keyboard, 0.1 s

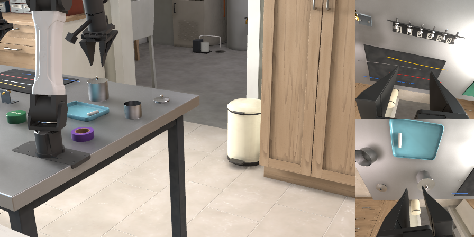R -255 332 1414, 4 98 22, -96 -2 28, 34. L -685 330 1650, 5 100 4, -84 2 54, 75. Camera 471, -1 35 94, 100 3 0

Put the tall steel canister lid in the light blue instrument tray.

R> a6 f5 w12 i1 q1
